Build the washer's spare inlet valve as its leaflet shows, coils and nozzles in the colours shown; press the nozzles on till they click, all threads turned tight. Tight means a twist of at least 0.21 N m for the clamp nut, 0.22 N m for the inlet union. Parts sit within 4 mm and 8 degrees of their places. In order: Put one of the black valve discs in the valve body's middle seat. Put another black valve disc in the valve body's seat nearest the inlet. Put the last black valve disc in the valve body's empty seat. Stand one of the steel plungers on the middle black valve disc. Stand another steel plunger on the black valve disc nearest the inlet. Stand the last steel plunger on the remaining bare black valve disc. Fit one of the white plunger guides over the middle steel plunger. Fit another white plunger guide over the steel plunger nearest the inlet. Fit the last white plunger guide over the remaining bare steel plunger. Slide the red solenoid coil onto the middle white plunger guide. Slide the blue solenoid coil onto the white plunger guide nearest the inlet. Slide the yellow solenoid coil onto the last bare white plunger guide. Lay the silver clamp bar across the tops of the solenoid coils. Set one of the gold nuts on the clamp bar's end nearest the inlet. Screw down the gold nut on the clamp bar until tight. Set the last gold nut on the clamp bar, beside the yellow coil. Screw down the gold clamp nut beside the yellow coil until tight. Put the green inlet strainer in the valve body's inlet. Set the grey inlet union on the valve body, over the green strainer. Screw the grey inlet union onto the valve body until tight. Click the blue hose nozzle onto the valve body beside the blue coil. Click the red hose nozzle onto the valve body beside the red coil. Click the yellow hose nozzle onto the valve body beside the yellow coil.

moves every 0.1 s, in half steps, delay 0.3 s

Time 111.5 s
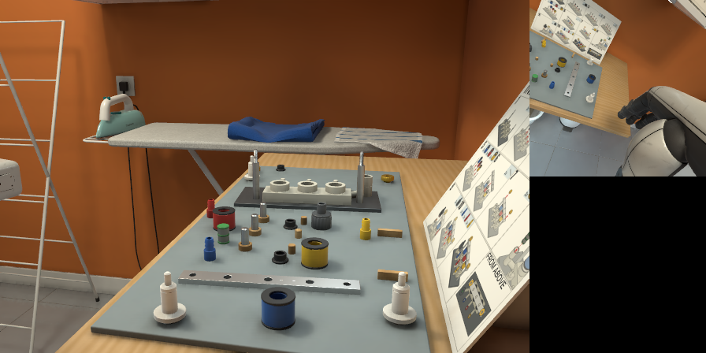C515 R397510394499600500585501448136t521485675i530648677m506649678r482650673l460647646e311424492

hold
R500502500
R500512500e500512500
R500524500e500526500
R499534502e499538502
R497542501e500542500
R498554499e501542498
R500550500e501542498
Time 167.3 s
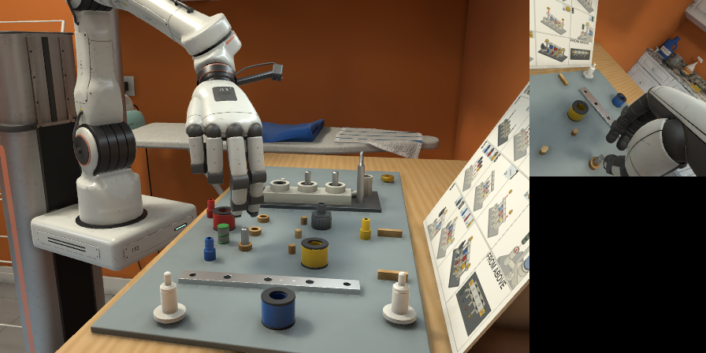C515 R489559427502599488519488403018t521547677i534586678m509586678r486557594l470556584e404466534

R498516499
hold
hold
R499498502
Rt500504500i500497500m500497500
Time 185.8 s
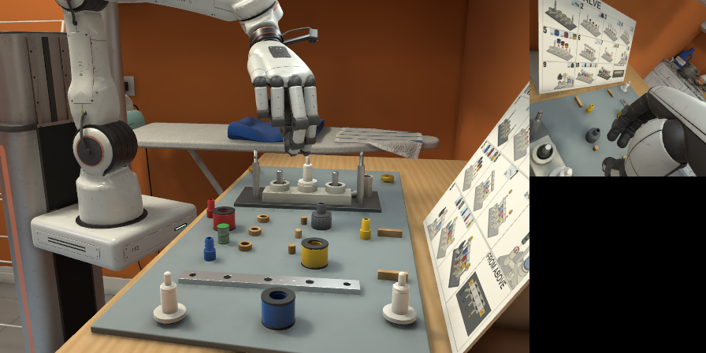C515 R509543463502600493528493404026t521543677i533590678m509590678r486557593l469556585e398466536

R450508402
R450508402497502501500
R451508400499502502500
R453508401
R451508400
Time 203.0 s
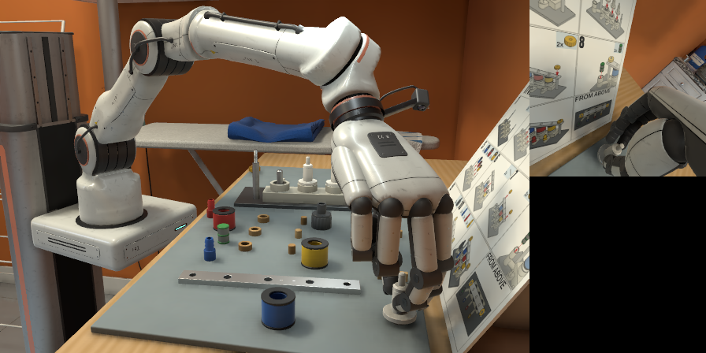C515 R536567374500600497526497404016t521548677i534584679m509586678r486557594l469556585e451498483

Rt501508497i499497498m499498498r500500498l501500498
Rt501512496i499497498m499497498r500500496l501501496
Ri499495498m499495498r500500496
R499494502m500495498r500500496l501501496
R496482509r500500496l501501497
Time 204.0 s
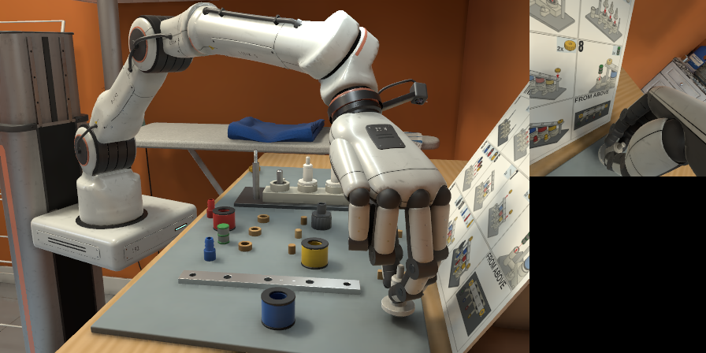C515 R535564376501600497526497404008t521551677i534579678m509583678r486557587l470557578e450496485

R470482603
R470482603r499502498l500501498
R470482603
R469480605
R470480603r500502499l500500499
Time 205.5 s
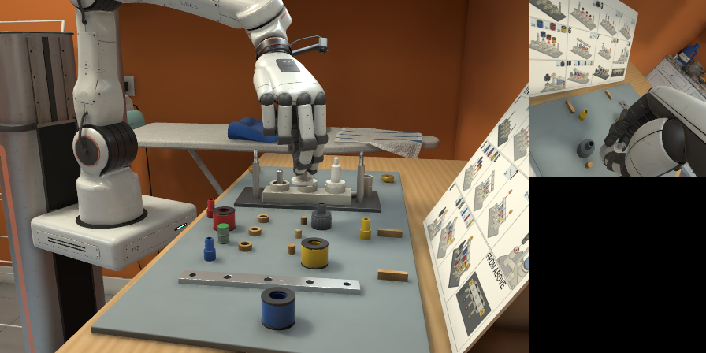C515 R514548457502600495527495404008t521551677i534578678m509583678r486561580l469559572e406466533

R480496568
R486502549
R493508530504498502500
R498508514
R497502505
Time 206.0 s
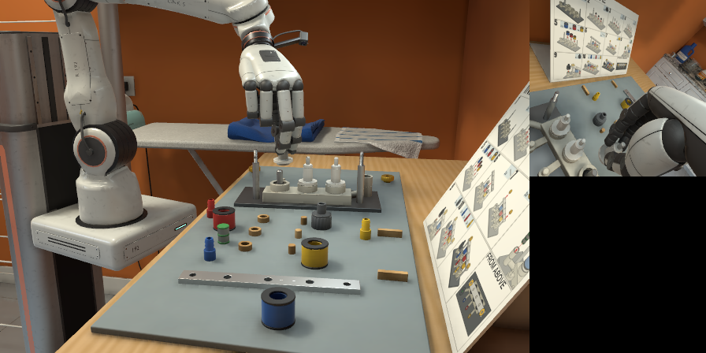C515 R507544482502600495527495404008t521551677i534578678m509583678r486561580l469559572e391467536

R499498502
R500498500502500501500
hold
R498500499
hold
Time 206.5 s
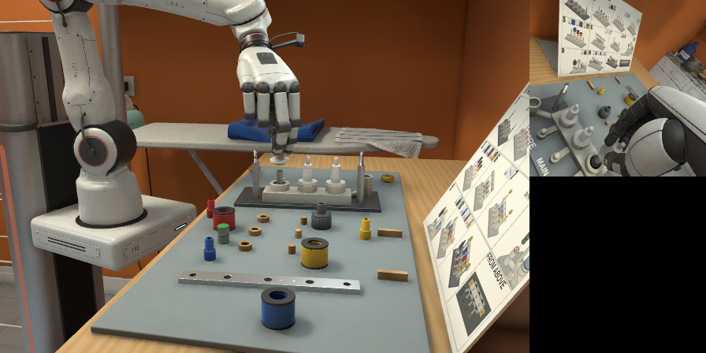C515 R506546485501600496528496404008t521551677i534578678m509583678r486561580l469559572e390467536

hold
R498500499
R499502497
hold
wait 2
R498506504496500500500
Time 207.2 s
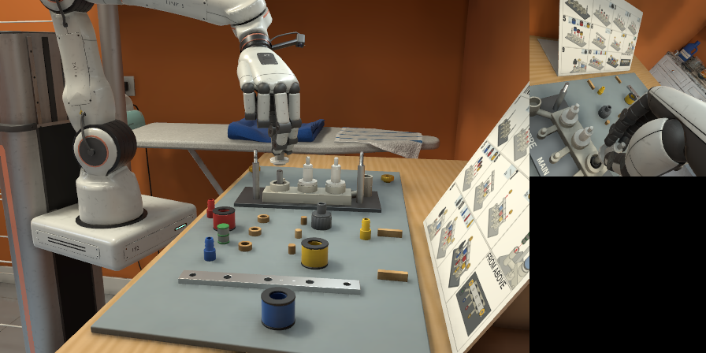C515 R506546485501600497528497404008t521551677i534578678m509583678r486561580l469559572e390467536

R499514506492500503500
R499516506
R501518503
R500520500
R498524499
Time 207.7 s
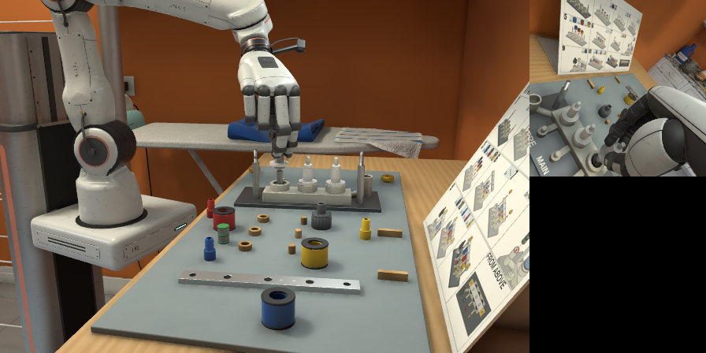C515 R506548486500600493528494404008t521551677i534578678m509583678r486561580l469559572e391467536

R498520499
R498516499
R498508499
hold
hold
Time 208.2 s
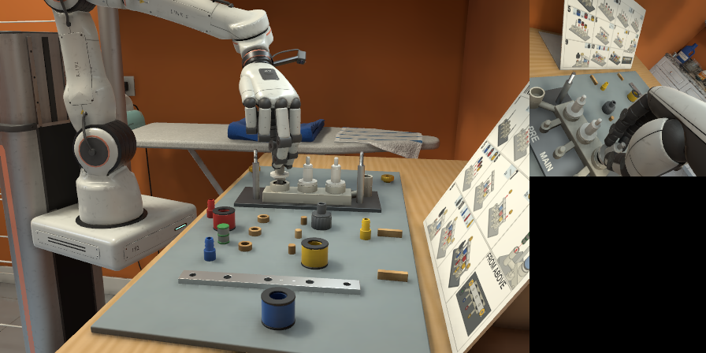C515 R506554486499600493528494404008t521551677i534578678m509583678r486561580l469559572e393467535

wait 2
R501500498
hold
R500504500
R498508499
R498512499
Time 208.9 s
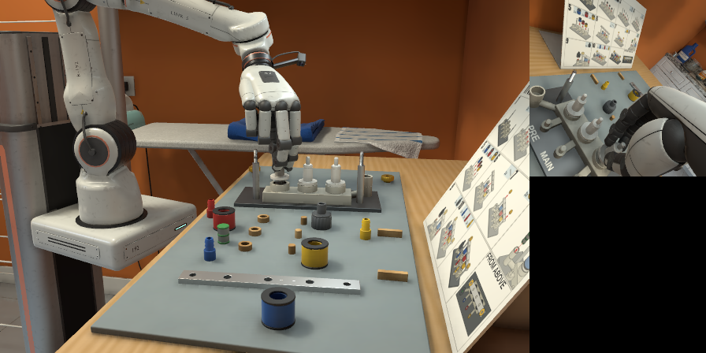C515 R506555486499600493528494404008t521551677i534578678m509583678r486561580l469559572e393467535

R498510499
R498506499
hold
hold
Rt501505499i499498500m500497499
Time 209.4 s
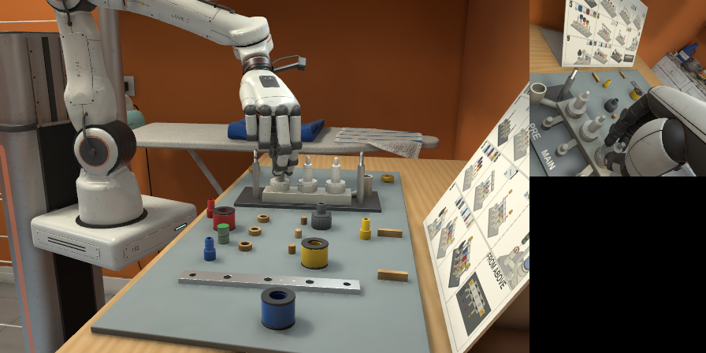C515 R506557486499600493528494404008t521551677i534578678m509583678r486561580l469559572e394467535

Rt499500500i500499500m500499500
Rt500499500i500501500m500501500
Rt500498500i500502500m500502500
Rt500498500i500503500m500503500
Rt500497500i500503500m500503500
R500500500t500497500i500507500m500504500r500497504l501498504
Ri500505500m500502500r500498504
Rm500500499r500497509l501497508
Rm500499500r500500506l500499505
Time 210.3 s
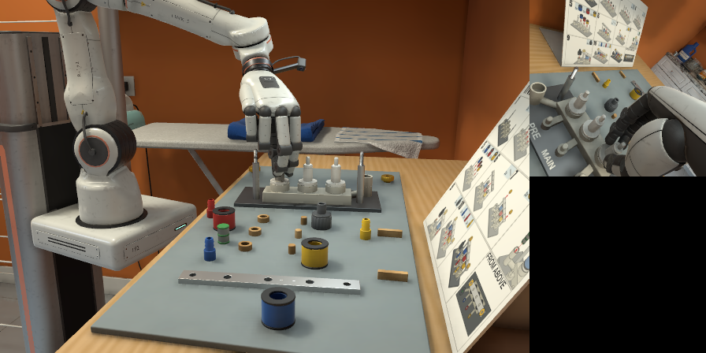C515 R506557486499600493528494404016t521547677i534582678m509586678r486561580l469559572e394467535

Ri499500500r500499504l501499504
Rr500500503l501500502
Rr500500503l501500502
Rr500500503l500500503
Rr500500503
R498486499t500495500i500505500m500504500r500499502l500500502
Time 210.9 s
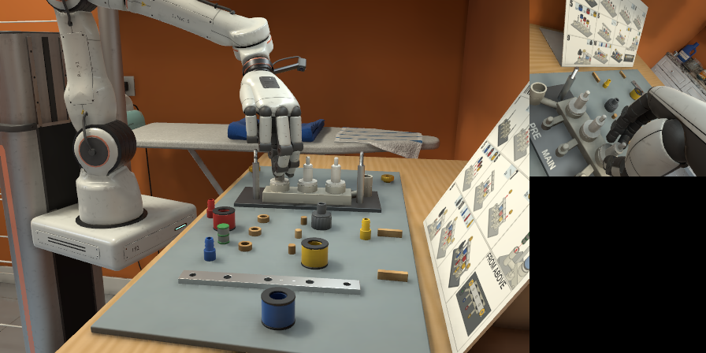C515 R506557486499600493528494404020t521546677i534587678m509587678r486558589l469556581e394467535

R498464499t500490500i500511500m500510500r500499502l501500501
R496438498500502500500t500486500i500514500m500514500
R495416496500506500500
R480424477501516498500
R454460446503530499500
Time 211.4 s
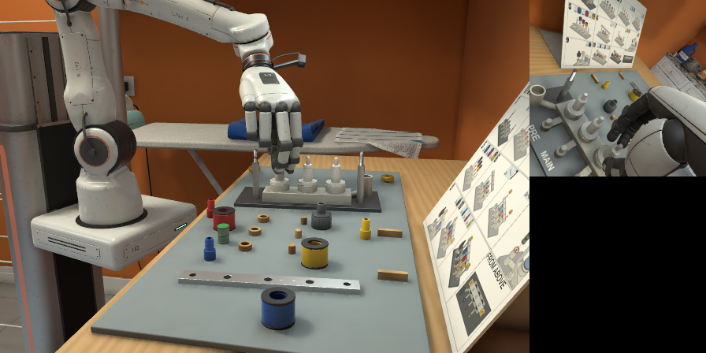C515 R506554486500600493528494404028t521542677i533591678m509591678r486557593l469556584e393467535

R436500424504542500500
R431526420506548501500
R430538422504552502500
R432542423502552501500
R440538430502546501500
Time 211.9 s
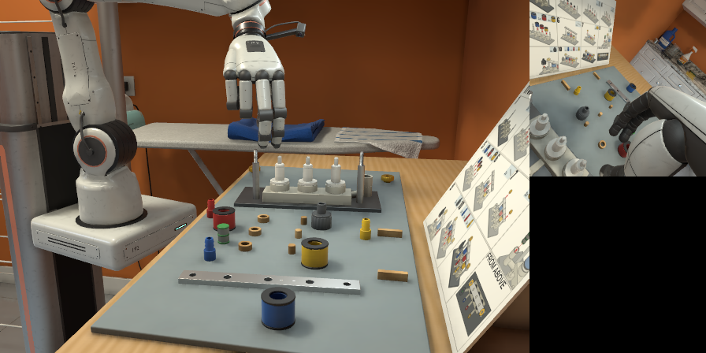C515 R498540476500600495507495400049t521531677i533601678m509602678r486557594l470556584e390467537

R447532438502536501500
R458526452499526502500
R468520465499518502500
R479514479499510502500
R489506491
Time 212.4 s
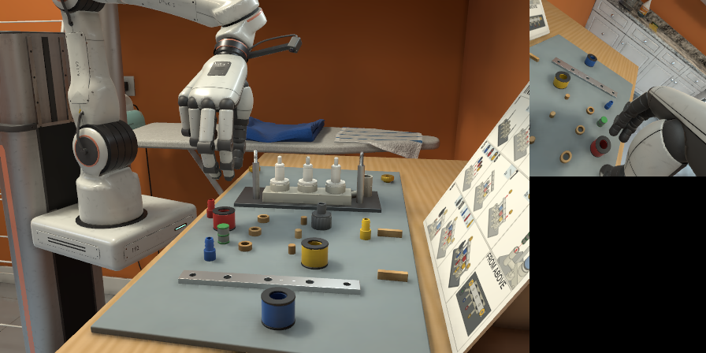C515 R480551456501600501464501407049t521531677i533601678m509602678r486557594l470556584e398466537

hold
R500498500497500501500
hold
hold
R510524492
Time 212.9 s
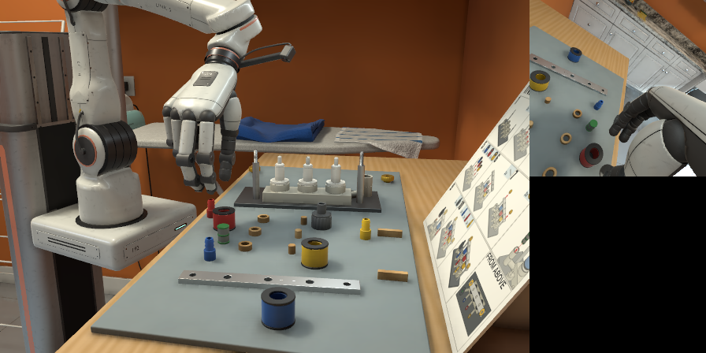C515 R476553453500600501458501409049t521531677i533601678m509602678r486557594l470556584e399466537

R520550485
R517562488
R506558496
R500546500
R500532500
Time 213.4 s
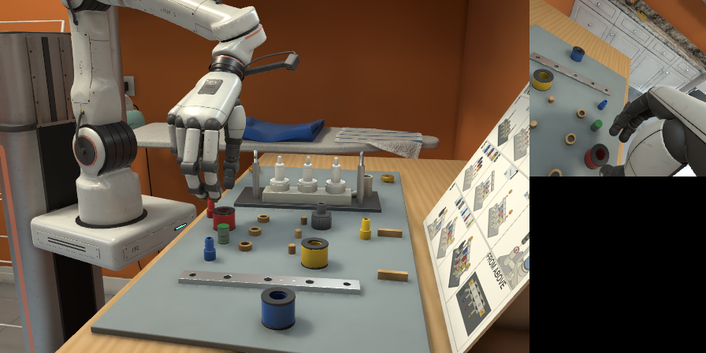C515 R478558451500600500458500409049t521531677i533601678m509602678r486557594l470556584e402466535

R498516499
R497506501
hold
hold
Rt500505500i500496500m500497500
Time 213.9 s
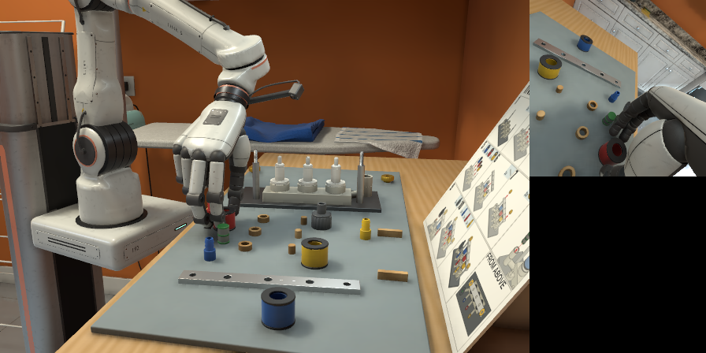C515 R479569450500600500458500409049t521531677i533601678m509602678r486557594l470556584e407466532

Rt500508500i500494500m500495500
Ri500494500m500495500
Rt500501500i500493500m500495500
Ri500493500m500495500
Ri500498500m500495500
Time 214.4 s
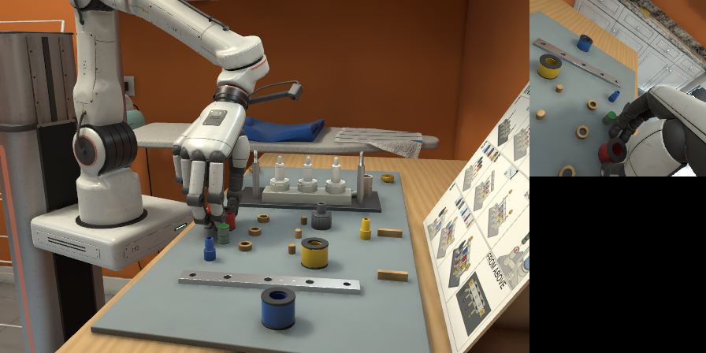C515 R479569451500600500458500409040t521536677i533597678m509598678r486557594l470556584e407466532

Ri500500499m500495500
Rm500495500
Rt501505499i500496499m500499499
Rt501509498i500494499m500498498r500500497l500500498
Rt501513497i499492499m500497498r500500496l501500496
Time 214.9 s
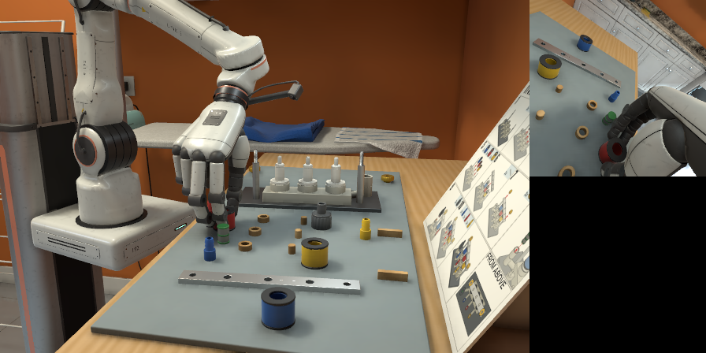C515 R479569450500600500458500409036t521535677i534593678m509592678r486557594l470556584e406466532

Rt501510498i499494499r500500496
R500496500t501508499i499495499m500497499r500500496l501501496
R505482504r500500496l501501496
R513464510r500500496
R533452528t501508498r500501496l500501497
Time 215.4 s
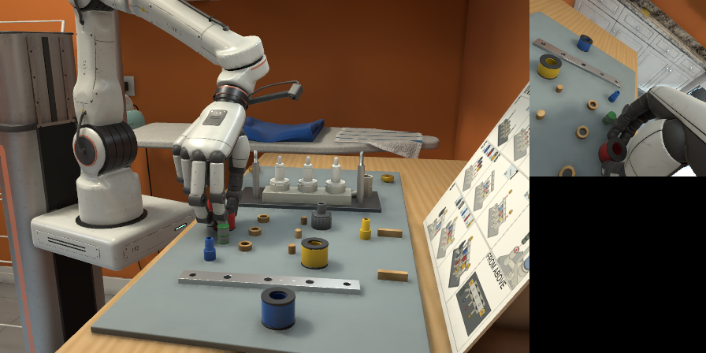C515 R479569450500600500458500409033t521537677i534591678m509592678r486557590l470556581e406466532

R552450544r500501496l500501497
R565450554t501509498i499494499r500501496l500501497
R570452559502498501500t501510498m500496499r499501496l500501497
R574452560t501511498i499493498r499501497
R574452560r499502498l500501498
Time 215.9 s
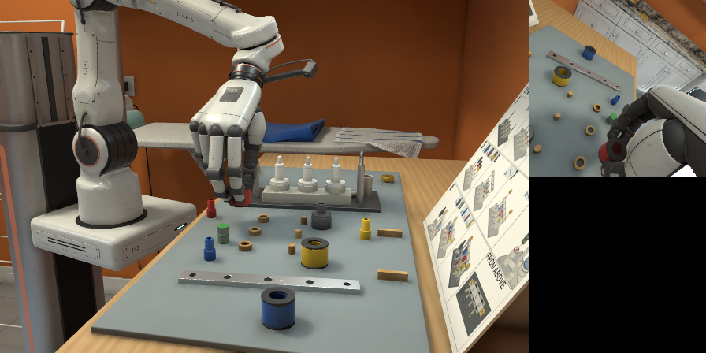C515 R488559458500600499458499409033t521537677i534591678m509592678r486558584l470558575e407466532

R574454560503498499500l500501499
R570458559r500502499
R561466550
R551472541503498499500
R537486530
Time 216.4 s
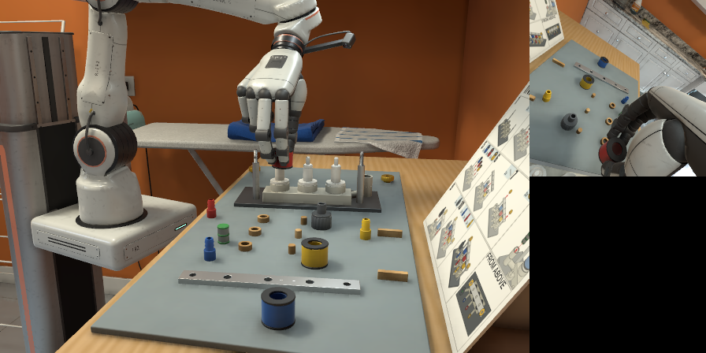C515 R508546473499600499459499409033t521537677i534591678m509591678r486559580l469559572e417467530

R522498519
R511502509
R503500503
hold
hold
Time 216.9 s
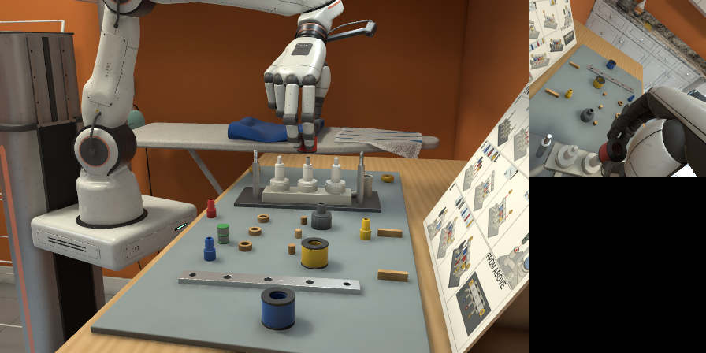C515 R520542482499600499459499409033t521537677i534591678m509591678r486560580l469560572e426469530

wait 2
R497506497498500499500
R497514497
R497518497497500501500
R498520499
R498528499
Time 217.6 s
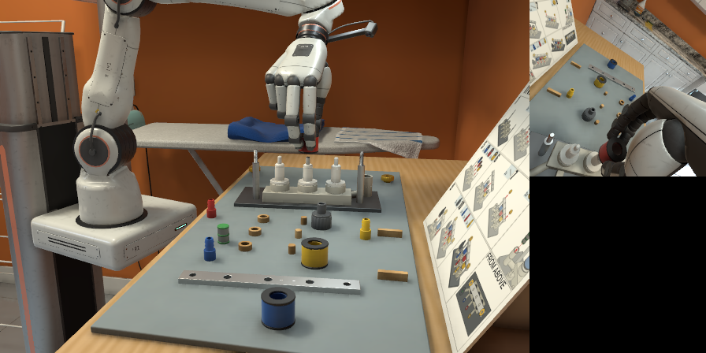C515 R520543482500600499459499409033t521537677i534591678m509591678r486560580l469560572e427469530

R498532499
R497534501
R497534501
R496528498
R496520498
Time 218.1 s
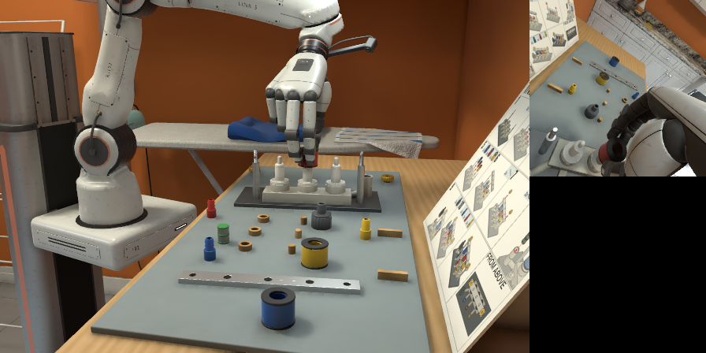C515 R520551482499600498460498409033t521537677i534591678m509591678r486560580l469560572e428469530

R498510499
hold
hold
hold
Rt501505499i500497499m500498499
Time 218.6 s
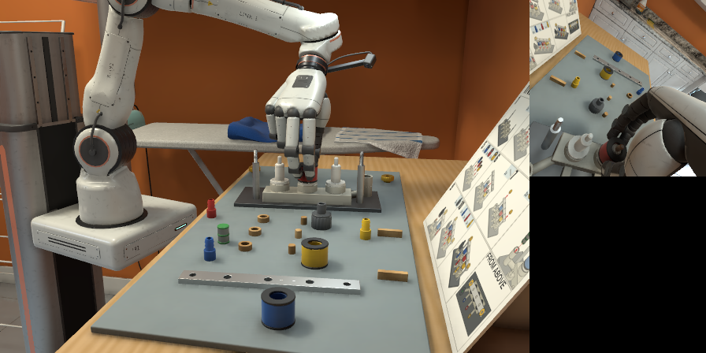C515 R520557482499600498460498409033t521537677i534591678m509591678r486560580l469560572e429470530

Rt499500500i500499500m500499500
Rt500499500i500501500m500501500
Rt500499500i500502500m500502500
Rt500498500i500503500m500503500
Rt500497500i500503500m500503500
Rt501495500i500507500m500507500r500500504l501498504
Rt501498500r500498505l500498504
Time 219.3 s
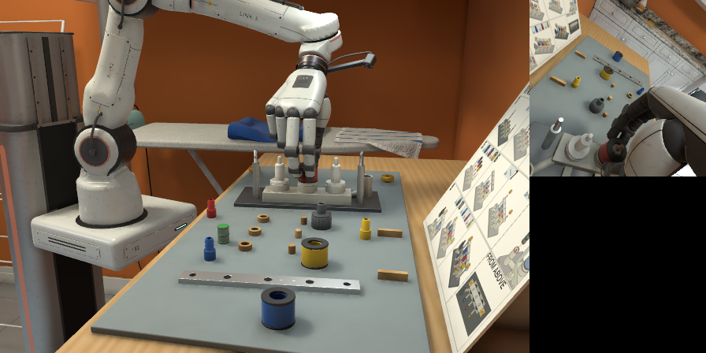C515 R520557482499600498460498409036t520535677i534592678m509593678r486560580l469560572e429470530

Rt501500500m500504500r500496506l501497508
Rr500498508l500499505
Rl500500505
Rr500501505l500500502
Rr500500503l501500502
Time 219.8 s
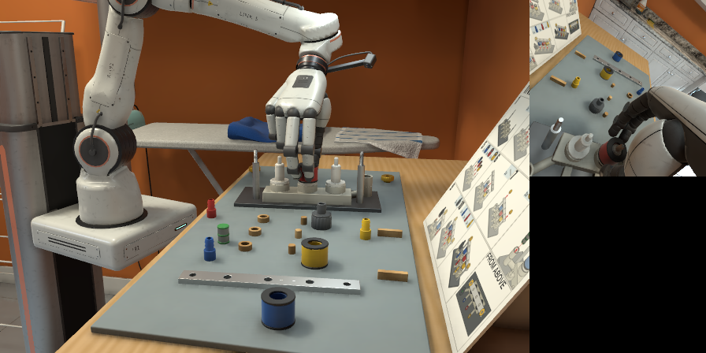C515 R520557482499600498460498409047t521532677i534600678m509600678r486558585l469557577e429470530

Rr500500503l501500502
Rl501500502
R498488499t500499500i499502500m500502500l500499502
R497466501
R494446489l500499501
R491434467
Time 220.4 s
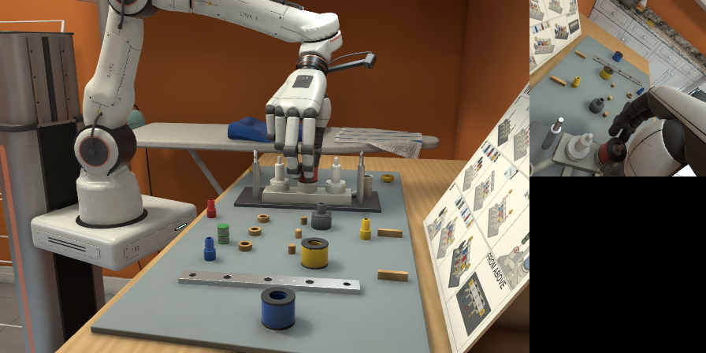C515 R520557482499600498460498409046t521533677i534600678m509600678r486557593l470557583e429470530

R488444440
R482470415
R479494398
R477504392
R478510395
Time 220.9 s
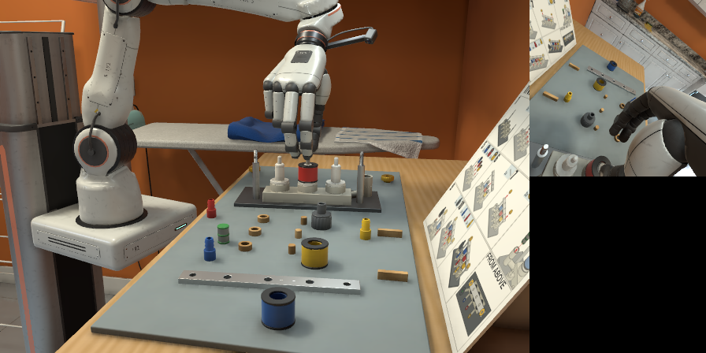C515 R518544475499600498460498409049t521532677i533602678m509602678r486557594l469555585e426469529

R476510394498502499500
R478512395
R480512396
R479512393
R478510395
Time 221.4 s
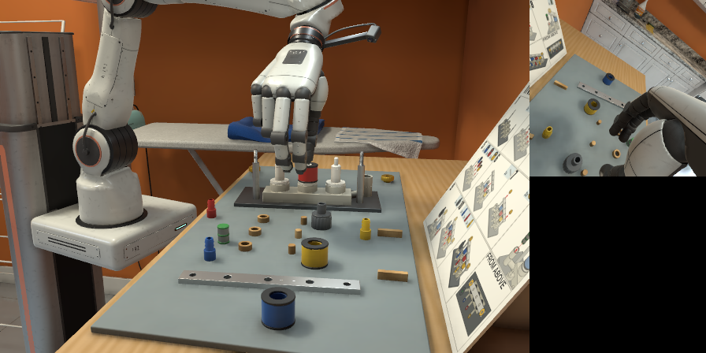C515 R512545444499600500459500409049t521532677i533602678m509602678r486557594l469555585e429470521

R478510395
R478512395497502497500
R478512395
R478510395
R479510398
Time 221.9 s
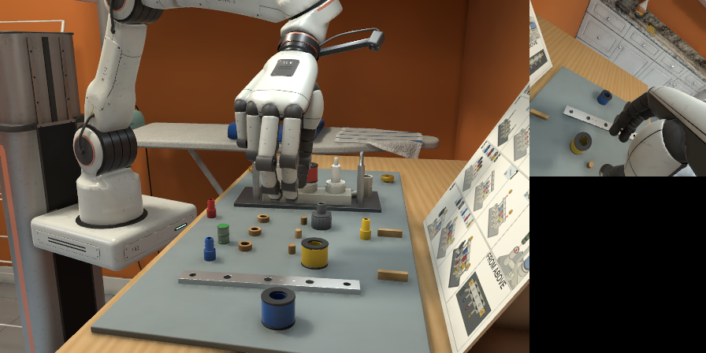C515 R507548419499600500459500409049t521532677i533602678m509602678r486557594l469555585e433474512

R480510400
R482510410
R485508423
R488506440498500499500
R491504456
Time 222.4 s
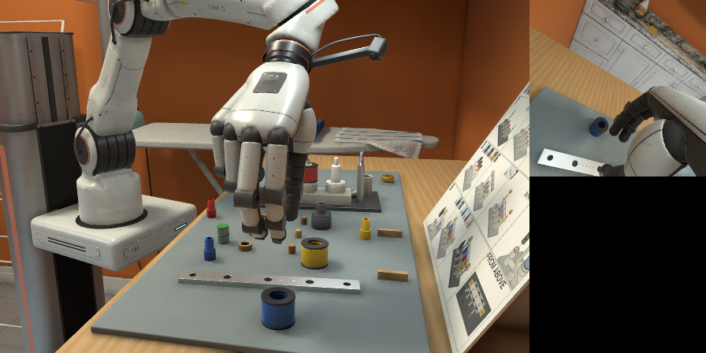C515 R501551391500600501458501409049t521532677i533602678m509602678r486557594l469555585e439481498

R495502473
hold
hold
hold
hold
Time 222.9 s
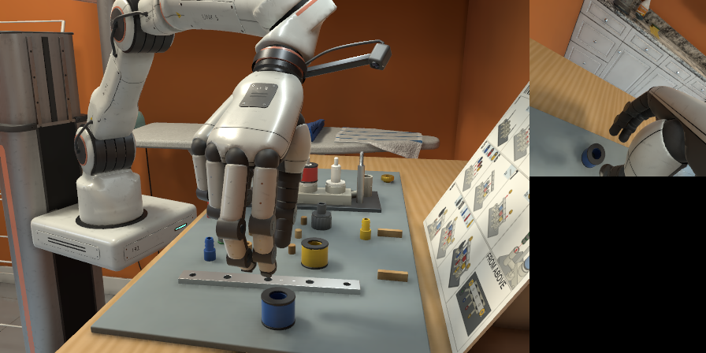C515 R498553375500600501458501409049t521532677i533602678m509602678r486557594l469555585e442488488

hold
R501498503
hold
hold
hold
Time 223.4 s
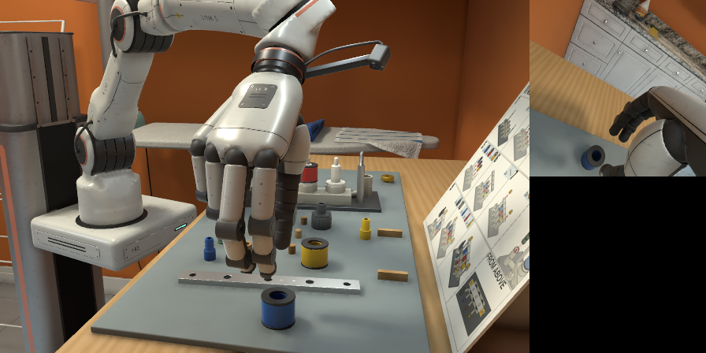C515 R498553375500600500458500409049t521532677i533602678m509602678r486557594l469555585e442488488

R506522496
R510548492
R509564495500502500500
R503556499
R499544502
R497530501
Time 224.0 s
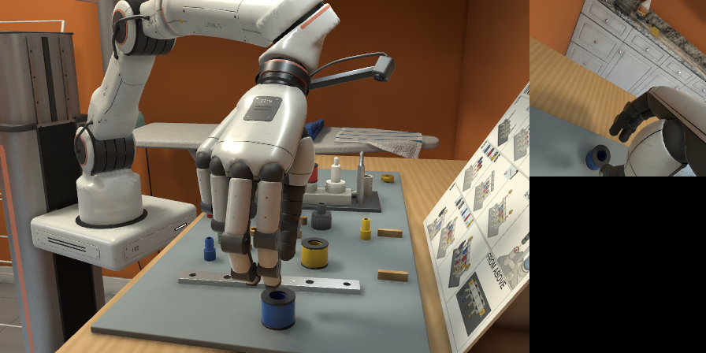C515 R499559374500600500458500409049t521532677i533602678m509602678r486557594l469555585e443490487

R497514501
hold
hold
hold
Rt500506500i500494500m500495500
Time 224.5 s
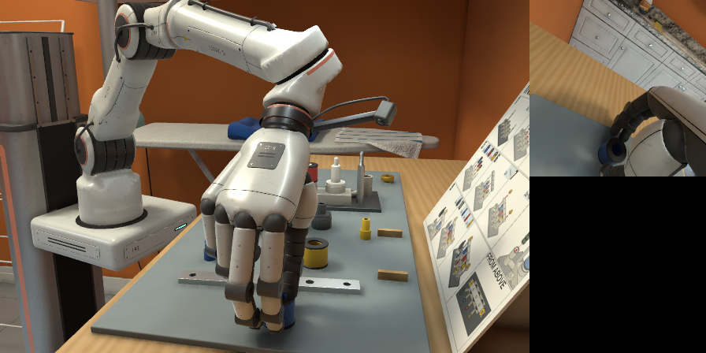C515 R500570374500600500457500410049t521532677i533602678m509602678r486557594l469555585e444491486

hold
Rt500506500i500494500m500494500
Rt500500499i500494500m500494500
Rt500499500i500494500m500494500
Ri500494500m500494500
Ri500499499m500494499
